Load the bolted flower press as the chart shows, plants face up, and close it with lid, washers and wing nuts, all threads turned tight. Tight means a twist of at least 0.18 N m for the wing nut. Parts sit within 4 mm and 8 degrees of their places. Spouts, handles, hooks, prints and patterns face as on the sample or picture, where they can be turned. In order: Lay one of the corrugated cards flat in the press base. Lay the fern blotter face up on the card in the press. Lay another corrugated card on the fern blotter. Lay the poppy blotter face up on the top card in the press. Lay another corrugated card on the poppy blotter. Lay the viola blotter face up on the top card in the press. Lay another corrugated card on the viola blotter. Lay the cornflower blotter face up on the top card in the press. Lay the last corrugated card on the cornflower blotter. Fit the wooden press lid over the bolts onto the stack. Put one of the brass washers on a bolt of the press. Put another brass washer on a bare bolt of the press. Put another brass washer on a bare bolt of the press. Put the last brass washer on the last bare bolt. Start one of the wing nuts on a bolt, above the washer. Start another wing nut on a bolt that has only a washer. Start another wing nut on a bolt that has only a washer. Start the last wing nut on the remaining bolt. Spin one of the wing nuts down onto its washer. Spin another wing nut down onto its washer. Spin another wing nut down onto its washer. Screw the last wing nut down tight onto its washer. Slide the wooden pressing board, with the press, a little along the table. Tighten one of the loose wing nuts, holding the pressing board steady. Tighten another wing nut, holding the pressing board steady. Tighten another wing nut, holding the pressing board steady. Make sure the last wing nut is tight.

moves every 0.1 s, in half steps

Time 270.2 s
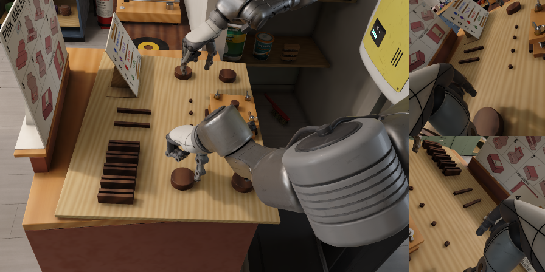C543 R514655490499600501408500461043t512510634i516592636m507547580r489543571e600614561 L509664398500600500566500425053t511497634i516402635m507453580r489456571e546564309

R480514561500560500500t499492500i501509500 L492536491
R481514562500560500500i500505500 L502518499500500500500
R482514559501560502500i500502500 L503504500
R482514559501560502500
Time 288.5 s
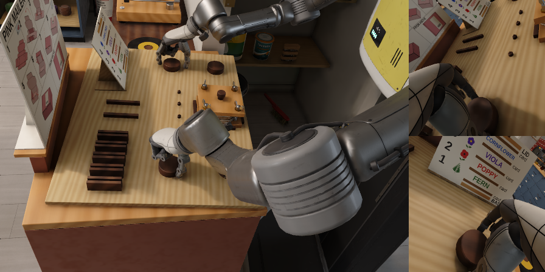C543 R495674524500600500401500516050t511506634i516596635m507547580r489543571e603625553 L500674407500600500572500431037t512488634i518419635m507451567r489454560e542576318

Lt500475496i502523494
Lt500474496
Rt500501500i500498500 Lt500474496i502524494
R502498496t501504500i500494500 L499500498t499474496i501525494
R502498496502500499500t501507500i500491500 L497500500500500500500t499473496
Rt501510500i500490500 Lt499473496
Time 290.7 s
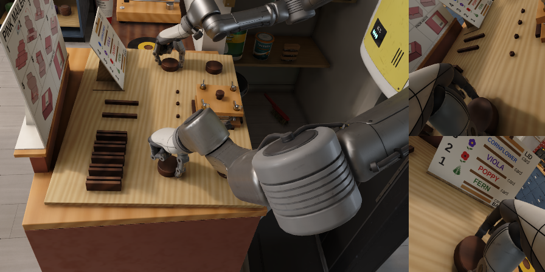C543 R491674524501600500401501513040t511507634i516577635m507549568r489546560e598624552 L499674408500600500574500433037t512489634i519420635m507451567r489454560e541577319

R483490498500496503500t506544491i503481495 L502506499502496499500t500470495i501524493
R482490497t505539493 Lt500470495
R482490497500496500500t504538494i503479494 L502506499500496500500t500470495
R480492498t504537494i503480494 L502506499500496500500t500471496i501524494
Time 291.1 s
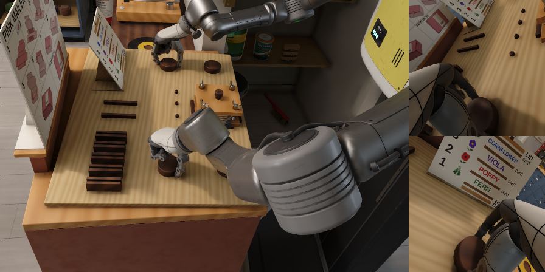C543 R489674524501600500401501512039t511507634i517575634m507549568r489547560e597623552 L499674408500600500575500434037t512489634i519420635m507451567r489454560e541577319

R480490498t503537494i502481495 L502506499500496500500t500471495
R482490497501496502500t503538494i502484495 L503506497501494502500t500471496
R481490495t504538495 Lt500471495
R481490495500496503500t504538495i503485496 L502506499502496499500t500471496
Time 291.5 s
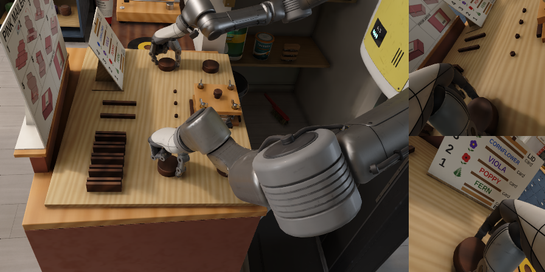C543 R487674524501600501401501510041t511504634i516573634m507549568r489547560e595623551 L499674408500600500576500435037t512488634i519420635m507451567r489454560e542578319

R481490495500496503500t504539495i503484496 Lt500471496
R482490497t504540494i503483495 L502506499500496500500t500471495i501525493
R482490497498496501500t504542493i502482494 L502506499500494500500t500471495
R483490496t505544493i503480494 Lt500471495
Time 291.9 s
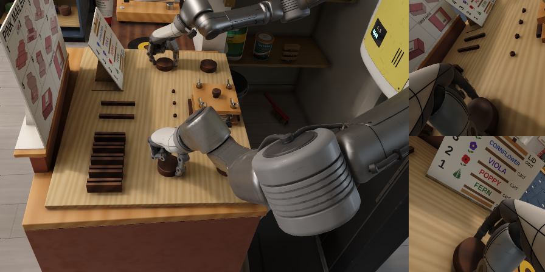C543 R485674524501600500400501509041t511504634i517573634m507549568r489547560e593622551 L499674408500600500577500437037t512489634i518420635m507451567r489454560e542578319

R486490496t505544493 Lt500471495i501523494
R489490496501498502500t505543493i503481494 Lt500471495
Rt504542493i502481494 Lt500471496i501524494
Rt504539494i502482494 Lt500471496i501523494
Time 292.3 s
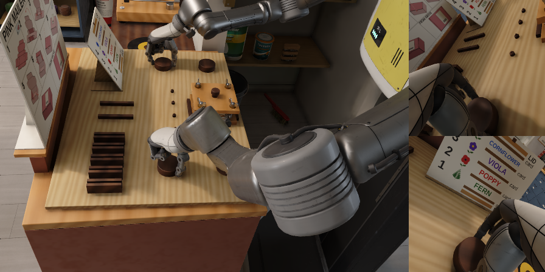C543 R484674524501600500400501508040t511505634i517573634m507549568r489547560e592622551 L499674408500600500577500437037t512489634i518420635m507451567r489454560e542578319

R496490495t502519500i501491498 Lt500471496
R502492496t500499500i501499500 Lt500472496
R506492495i501499500 Lt500471496i501524494
R511492494t500498500i501499500 Lt500471495i501525493
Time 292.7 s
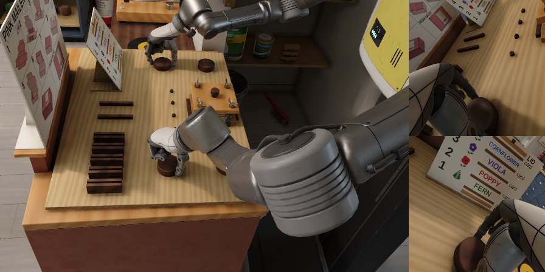C543 R484673523500600500400500508043t511504634i518576635m507549568r489547560e593622551 L499674408500600500578500437037t512489634i518420635m507451567r489454560e542578319

R510496497i500499500 Lt501471496
R507498499t500498500i500498499 Lt501471495i502523494
R506492498t499495499i500502499m500500501r500499501 Lt501471495
R504484499t499497500i499509500m500499506r500498505 Lt501471496i502524494
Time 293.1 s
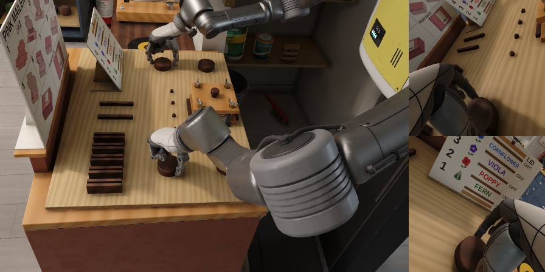C543 R485672523500600500400500508047t511501634i517581635m507549568r489546561e594622552 L499674408500600500578500437037t512489634i519420635m507451567r489454560e542578319

R504468499t500499500i499514500r500499506 Lt500471496
R502454499t500503500i499513500m500500506r500499506 Lt501471496i501523494
R502460499t501504500i500506500m500500506r500499505 Lt501471496
R502480499t501504500i500501500m500499506r500499504 Lt501471496
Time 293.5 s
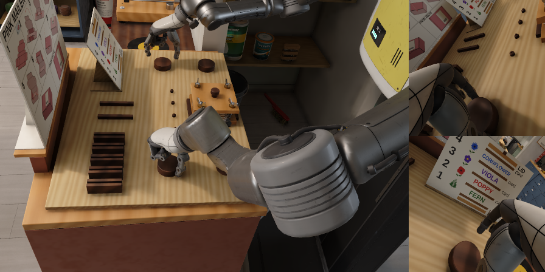C543 R485665523500600500400500508053t511502634i516595635m507548576r489544568e593619554 L499674408500600500578500437037t512489634i519420635m507451567r489454560e542578319

Ri500499500r500499503 Lt501472496
Rt501503500 Lt501472496
Lt501472496i501524494
R500498497t501503500e497512487 Lt501472496
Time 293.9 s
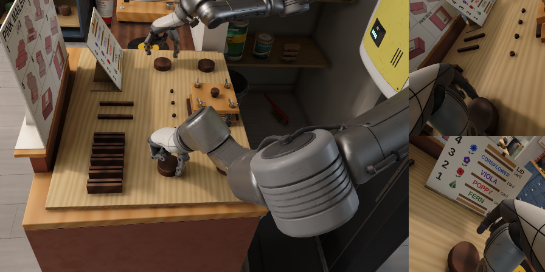C543 R485664523500600500400500508048t511506633i516594635m507547580r489543571e593619554 L499674408500600500578500437037t512489634i519420635m507451567r489454560e542578319

Re501540463 Lt501471496
Re502560443 Lt501471496
Re501564432 Lt501471496
R502498499e497558427 Lt501471496
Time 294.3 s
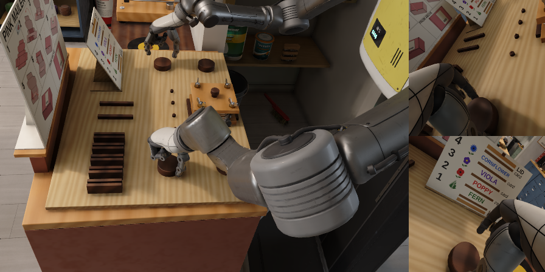C543 R485664523500600500400500507047t512508633i516594635m507547580r489543571e594630544 L499674408500600500578500437037t512489634i519420635m507451567r489454560e542578319

Re493554423 Lt501471496i501523494
Re490548422 Lt501471496
Re489530446 Lt501471496i501524494
Lt501471496
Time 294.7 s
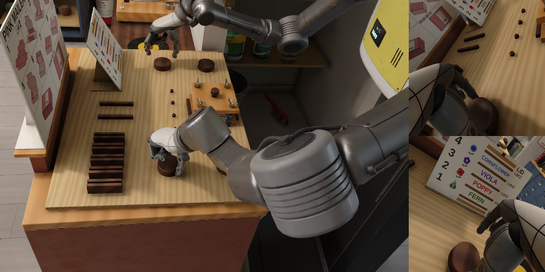C543 R485664523500600500400500507047t512508633i516594635m507547580r489543571e594639530 L499674408500600500578500437037t512489634i518420635m507451567r489454560e542578319

Lt501471496i501523494
Lt501471496
Lt501471496i501524494
R503498497500498500500t500502500i500497500 Lt501471496
R511496491500486500500t501506500i500493500 Lt501471496
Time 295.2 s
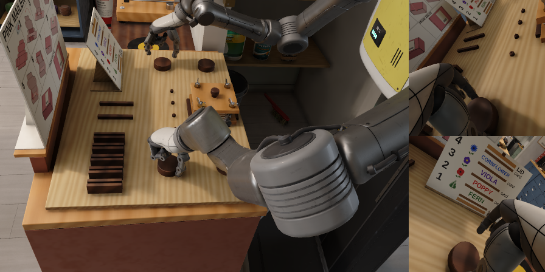C543 R485664523500600500400500507046t512508633i516593635m507547580r489543571e594639530 L499674408500600500578500437037t512489634i518420635m507451567r489454560e542578319

R523494484500472500500t501509501i500490501 Lt501471496
R536490475500456500500t502510501i500490501 Lt501471496
R544488466500444500500t502510500i500489500 Lt501470496
R550486463500438500500t501507500i500489500 Lt501470496
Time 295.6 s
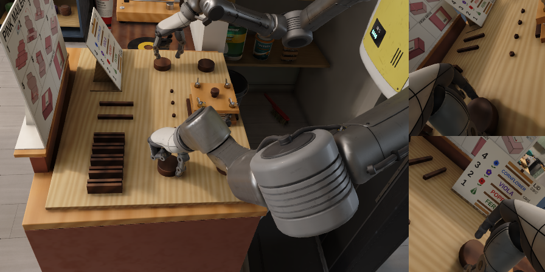C543 R492663518500600501403500477028t513519634i516581636m507547580r489543571e599636538 L499674408500600500578500437037t512489634i518420635m507451567r489454560e542578319

R549486462497438500500t501506500i500489500 Lt501471496
R549488462497438500500t501507500i500494500 Lt501470495i502525493
R548488460499436498500t502509500i500495499e505468537 Lt501470495
R548486460499436498500t500503499i500493498e496470532 Lt501470495
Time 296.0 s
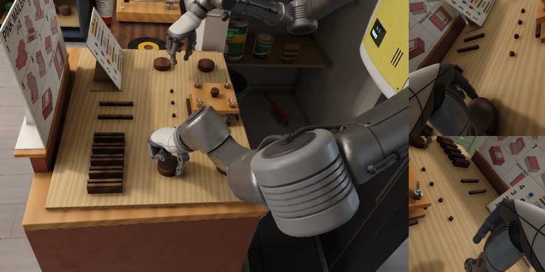C543 R503661510499600501424500435015t515528634i517571636m507547580r489543571e603630548 L499674408500600500578500437037t512489634i518420635m507451567r489454560e542578319

R546486459499438498500t501512496i502483495m500500498r500501498 Lt501470495
R545486457499436498500t500501500i500500501m500501500r500500501 Lt501470495
R544486459499436498500t500500501r500500501 Lt501470495
R542486457497436497500t499496502i499507502 Lt501470496i501524494
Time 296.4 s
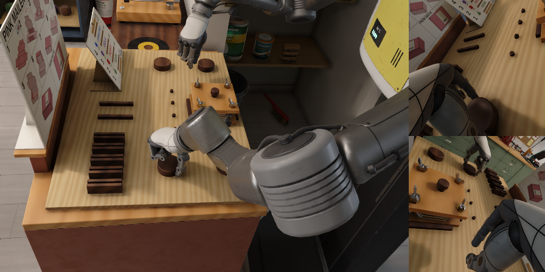C543 R513658502499600501461501408008t516532633i517566635m507547580r489543571e601623554 L499674408500600500578500437037t512489634i518420635m507451567r489454560e542578319

R543486454497436497500t500500501i499503500 Lt501470495
R541486456499438498500e462486498 Lt501470495
R540486454499438498500 Lt501470495i502525493
R537486451499436498500i500501500 Lt501470495
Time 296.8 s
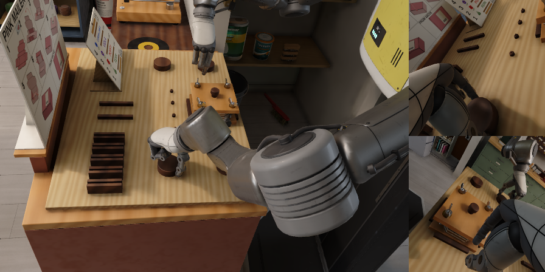C543 R522656493499600500507500400010t516532634i516568635m507548580r489543572e594619554 L499674408500600500578500437037t512489634i518420635m507451567r489454560e542578319

R536486452499436498500 Lt501470495
R534486451499438498500 Lt501470495
R533486446499438498500 Lt501470496i501524494
R532486445502436499500e429476481 Lt501471496
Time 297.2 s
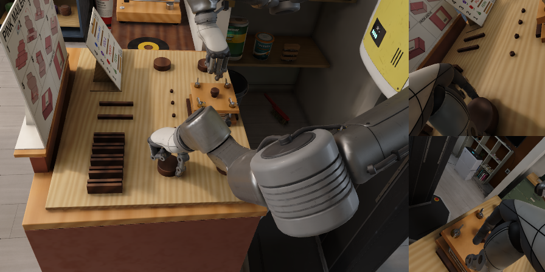C543 R529653483499600500552500414010t516532634i517568635m507548580r489543572e583617551 L499674408500600500578500437037t512489634i519420635m507451567r489454560e542578319

R529486444502436499500e422458487 Lt501471495
R528486446499438498500e421454483 Lt501471495i501525493
R528486446499438498500e417450475 Lt501471495
R529488444500438500500e415446469 Lt501471496i501524494
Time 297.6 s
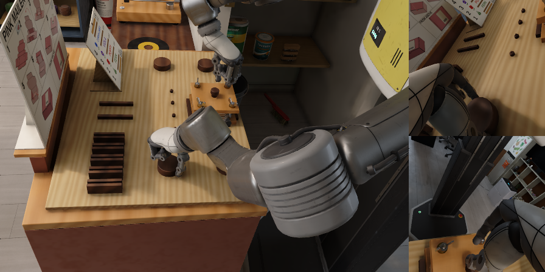C543 R536651471499600500585500448010t516532634i517569635m507548580r489544572e567608547 L499674408500600500578500437037t512489634i519420635m507451567r489454560e542578319

R529488444500438500500e416450458 Lt501471496i501523494
R527494449500442497500e424456452 Lt501471496
R523504455500448497500e434462451 Lt501471496
R515518472499466498500e459482464 Lt501472496
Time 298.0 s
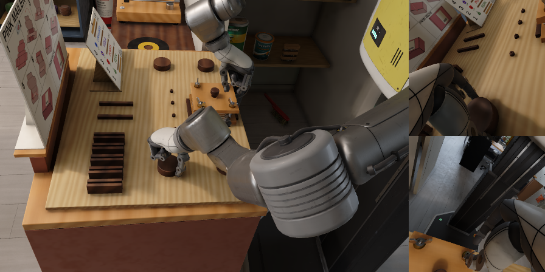C543 R541650462500600500599500484010t516532634i517569635m507548580r489544572e551598537 L499674408500600500578500437037t512489634i518420635m507451567r489454560e542578319

R507526486500486500500e488506479 Lt501472496
R505518496500496500500 Lt501472496
Lt501472496
Lt501472496
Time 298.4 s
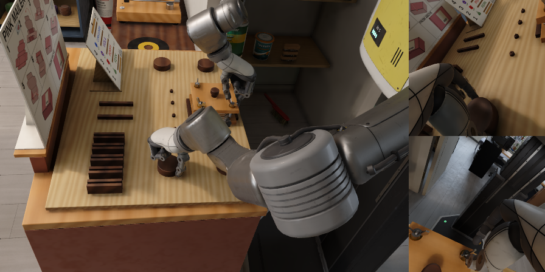C543 R543654459500600500600500496010t516532634i517569635m507548580r489544572e550599535 L499674408500600500578500437037t512489634i518420635m507451567r489454560e542578319

Lt501472496
R500500500 Lt501472496
R500510500 Lt501472496
R502520499498500501500 Lt501472496
R502524499 Lt501472496
